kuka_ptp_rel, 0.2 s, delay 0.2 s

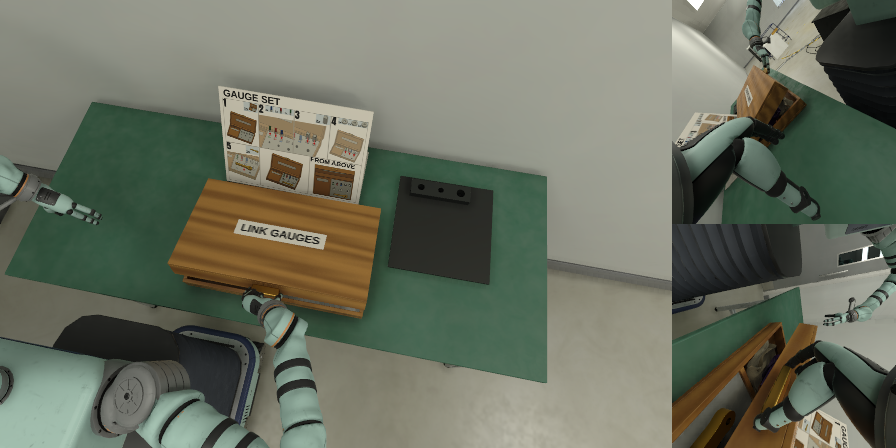R joints 101 131 -128 140 -59 30 60, 295 -333 143, 57 0 -82, 2 100 1, 45, tips 12 -1 105, 12 75 106, 5 38 52. L joints 132 67 -144 117 -18 36 81, 392 171 183, 0 0 -100, 1 100 0, 81, tips 13 11 103, 18 -88 105, 3 -90 105. Torso joints 292. Base. Camera 141 -545 1107, 35 7 -93, 18 -98 0

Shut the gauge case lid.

R: PTP_REL {A1 -2.01, A2 -2.26, A3 -1.38, A4 -0.63, A5 4.36, A6 -3.39, A7 -3.86}
R: GRIP(29.5)
L: PTP_REL {A1 0.34, A2 0.07, A3 -0.10, A4 0.10, A5 -0.05, A6 0.10, A7 0.12}
SET_torso({t1 -1.1})
